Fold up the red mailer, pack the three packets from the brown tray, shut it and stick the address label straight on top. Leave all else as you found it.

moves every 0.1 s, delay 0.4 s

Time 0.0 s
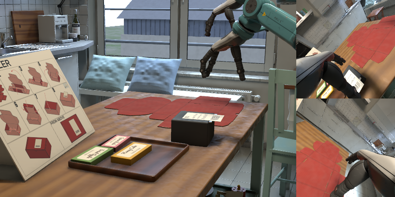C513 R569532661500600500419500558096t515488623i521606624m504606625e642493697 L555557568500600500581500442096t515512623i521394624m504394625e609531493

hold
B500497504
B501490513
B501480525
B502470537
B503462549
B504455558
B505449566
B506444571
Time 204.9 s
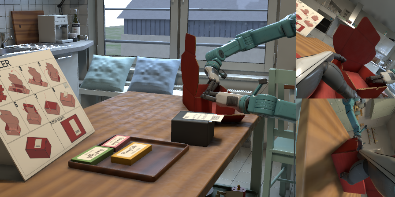C513 R559601693448583478520487403003t514538623i517556623m505557624e622548778 L567591639494522597599512503096t515519620i526393623m517390624e664596589

R500513498t506535480i503482492
R499515498
hold
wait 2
R500516498
R500518498
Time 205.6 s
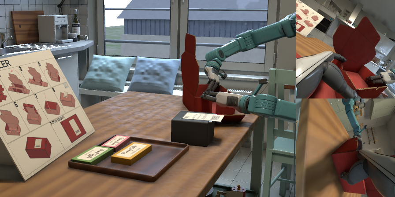C513 R559601693448583478519487403003t514539623i517557623m505557624e622548778 L567591639494522597599512503096t515518620i526393623m517389624e664596589

R500519498
R500520498
Lm498501501
hold
hold
Rt506531484i502485493m500491496
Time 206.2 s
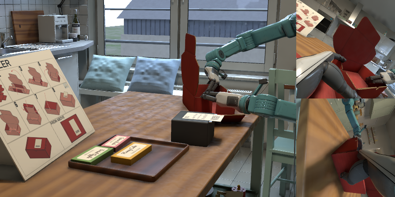C513 R559601693448583478519486403003t514539623i518557623m505557624e622548778 L567591639494522597599511503096t515518621i526393623m517389623e664596589

R500521498t505529486i503486494m500492496
Rt505527488i502488495
Rt505525489m500493497
Rt504524489i500489495
Rt504524490i501490496m500494497
Rt504523490
Ri500491496
Rt504522491
hold
Rt504520492i500492497m500495498
Rt504518493i500494498
Rt503517494i500495498m501496499
Rt503515495m501497499
Ri500496499
Rt503514495
hold
Rt503513496i499497499
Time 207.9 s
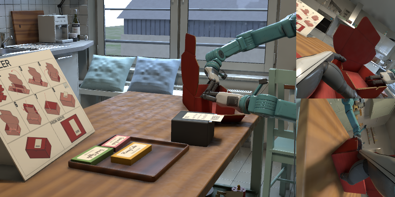C513 R559601693448583478519486403005t513538623i521557623m504557624e622549778 L567591639494522597599511503096t515518621i526393623m517389623e664596589

Rm500497499
hold
Ri500497499
Rt503512496i500498499m500498499
Rt503510497i500499499
R499521499t503509498m500499500
Rt503508498i501500500
Rt503507498
Ri500501500
Rt503507498i500501500
hold
Rt503506499i500500501
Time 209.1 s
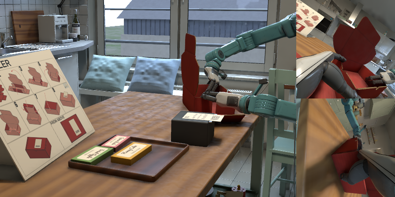C513 R559601693449583478519486403006t513537623i521558623m504557625e622549778 L567591639494522597599511503096t515518621i526393623m517389623e664596589

Rm500500499
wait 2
R499521499t502508498m500499500
R499522499t502510497i500498499m500498500
hold
R500523500t503510497
R500524500
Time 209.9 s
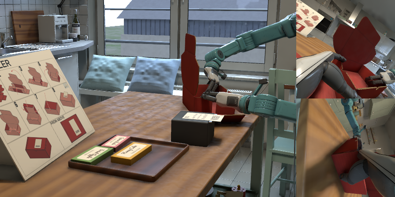C513 R559601692449583477519485403008t514536624i521559624m504558624e622549778 L567591639494522597599511503096t515518621i526393623m517389623e664596589

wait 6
R500520499
R500515499
R500510499 L498505501
R500506499 L498502501
R500505499 L499500501
Rt502511497i500498500m500497499 L499498501t502497501
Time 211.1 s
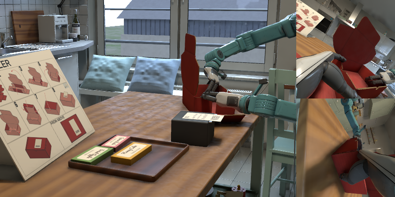C513 R559601692450584477519485403007t513536624i521558624m504558625e622549778 L567591639494522597599511503096t515518621i526393623m517389623e664596589

R500506499 L499499500
Lt502498501
Ri500498499 Lm501500500
hold
Rt501508497m500498499 Lt501498501m500499500
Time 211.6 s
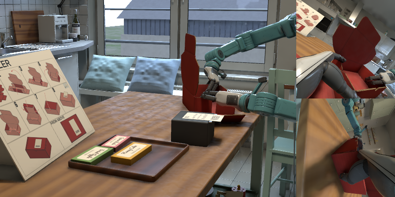C513 R559601692449583478520486403006t514537624i521558624m504557625e622549778 L567589639495522597600509503096t514518621i525394623m515389624e664596588

R500505498t500503499i500499500m500499500 L498501501
R500504498t500499500i500501500m500501500 L498500501t501497501
R500503498t500499500i500502500m500502500 Lt502495502
R500503497t500499500i500503500m500502500 Lt502495502
R500503498t500499500m500503500
Rt500499500
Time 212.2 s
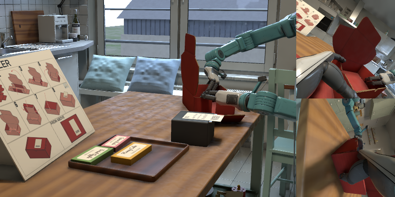C513 R559601692449583478520486403008t514535624i521558624m504557625e622549778 L567589639495522597600508503096t513519620i524394624m514388624e664596588

R500503499i500499500
Rt500500499i500498500
hold
hold
L500500501500499502500
Rt499500500 L500498501500499505500
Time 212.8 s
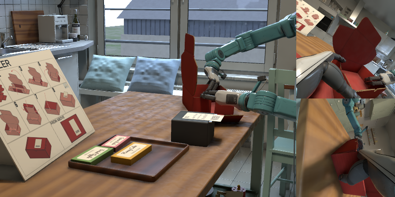C513 R559601692448582477521486403013t515532624i521560624m504561625e622549778 L567589639495522597600508503096t514517621i523394624m514387624e663596588

Rt499501500
L500500500500500501500m500501500
hold
hold
hold
Rt501500500i500499501m500496500
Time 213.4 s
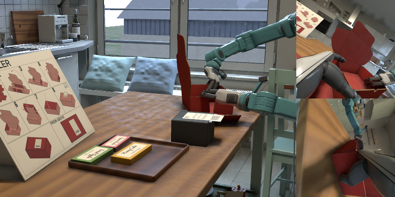C513 R559601692448582477521486403013t514532624i521559624m504561625e622549778 L567588639493522597599513504096t514516621i523395624m513387624e664596589

hold
Ri500498501m500496500
Ri500496500m500496500
Ri500496500m500496500
Ri500495500m500496500
Rm500496500
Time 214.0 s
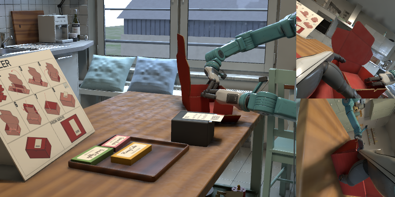C513 R559601692448582477520486403012t515531624i521558625m504558625e622549778 L567588639493522597599513504096t514515622i523395624m513388624e664596589

Rt501506499i499497499m500500499
Rt501512497i499495497m500499498
Rt502516495i499492496m500497498
hold
Rt501515495i500491496m501496498
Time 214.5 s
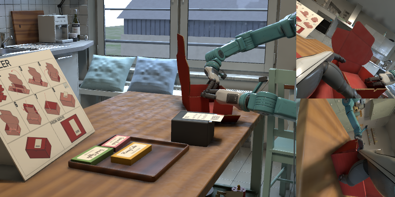C513 R559601692448582477521486403006t515533624i521553625m504553624e622549778 L567588639493522597599513504096t515515622i523395624m513388624e664596589

R500504499
R500506500
R501508500
R501510500
R501512501
R501514501
R501516501
R501518501e500504499
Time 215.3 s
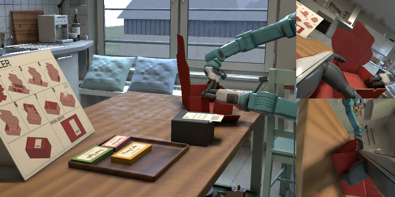C513 R559601692448582477520486403005t515534624i522553625m505553624e622549778 L567588639493522597599513504096t515515622i523395624m513388624e664596589

hold
R500518502
hold
hold
hold
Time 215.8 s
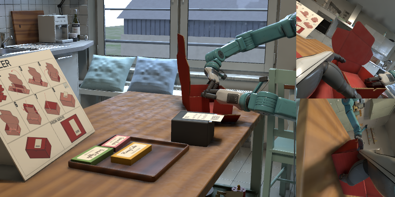C513 R559601692448583477520486403004t514534624i522553625m505553624e622548778 L567588639493522597599513504096t515514622i523395624m513388624e664596589

R501518501t502512497i499492497m500496499 L496501501
R501519501t502510497i499493498m500497499 L494500501
Rt502509498i499494498 L493500500
R500520501i499495498 L494500500m500501500
Rt502508498m500498499 L495502500500500498500
L496504500500500496500
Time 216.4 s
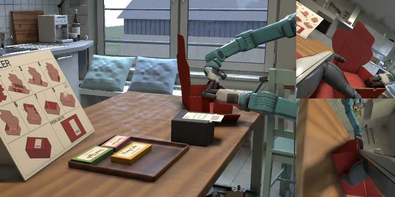C513 R559601692448583477519486403005t514534624i522554625m505553625e622548778 L566588639493522597599513504096t515515622i523395624m513388624e663596589

Rt502508498 L496505500500500495500m500501501
L497505500500500496500m499500501
L497505500500500497500
Rt502507498 Lm498500500
hold
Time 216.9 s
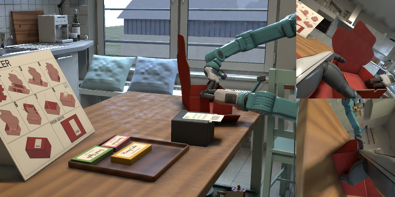C513 R559602692449583477519485403005t514533624i521554625m505553625e622549778 L565588639494522597599510504096t515516621i523395624m513388624e662596588

Ri500496499 Lt501500500
hold
hold
hold
L498505501
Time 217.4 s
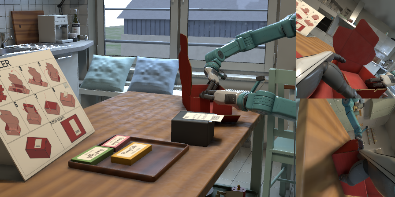C513 R559602692449583477519485403005t514533624i521554625m505553625e621549778 L565589639494522597600509504096t515515622i523396624m514389624e662596588

R500520502 L498507501
L498508500m498501500
R500521502 L498509500
Lm499500500
hold
hold
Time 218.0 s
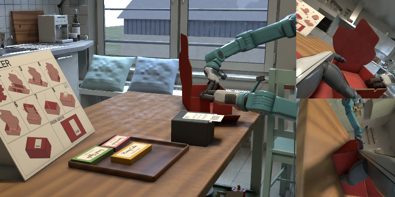C513 R559602692449583477519485403005t514533624i521554625m505553625e621549778 L565589639494522597599509504096t515516621i523396624m514389624e662596588

hold
hold
R500516502t501504499i500498499m500499500 Lm498500500
R500511502t500499500i500499500m500499500
R500507501i500501500m500501500
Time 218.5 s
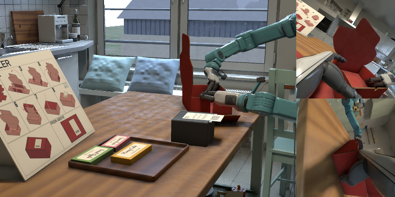C513 R559602692449583478519485403005t513533624i521554625m505553625e621549778 L565590639494522597599510504096t516515622i524396624m515389624e662596589

R500502501t500498500i500501500m500502500
R500498501t500498500i500502500m500503500
R499494501t500497500i500503500m500503500 Lm499500500
R499492501t501493500i500512499m500511500
R499492500i499514499
R500495499t502498501i500508500
